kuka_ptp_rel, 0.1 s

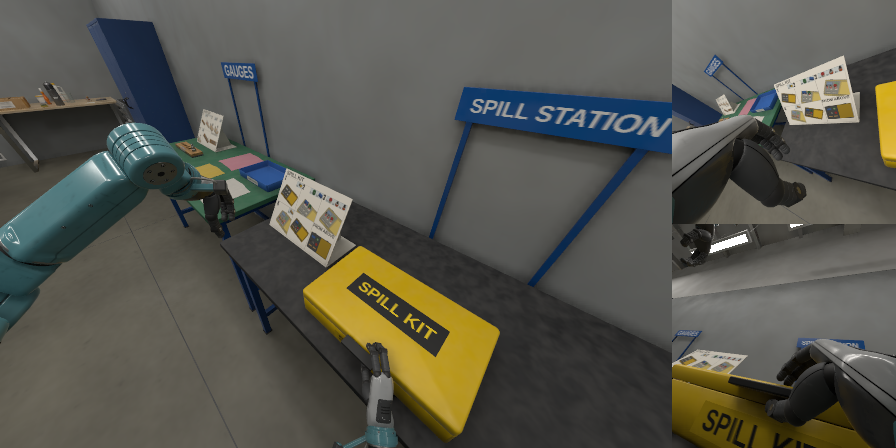R joints 14 10 -82 63 -100 -83 151, 380 -22 90, 91 29 -31, 39 -26 88, 31, tips 16 25 124, 21 71 125, 4 72 126. L joints 58 59 -35 117 52 -99 52, 476 338 393, 0 0 -100, -97 -26 0, 47, tips 15 -16 124, 21 -77 125, 4 -78 125. Torso joints 450. Base. Camera 115 15 702, 79 14 -60, 17 -99 0

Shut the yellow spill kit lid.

R: PTP_REL {A1 0.02, A2 -0.26, A3 -0.02, A4 -0.64, A5 -0.04, A6 -0.07, A7 0.38}
R: GRIP(33.3)
L: PTP_REL {A1 0.02, A2 -0.04, A3 -0.02, A4 -0.05, A5 -0.02, A6 0.00, A7 -0.03}
L: GRIP(47.1)
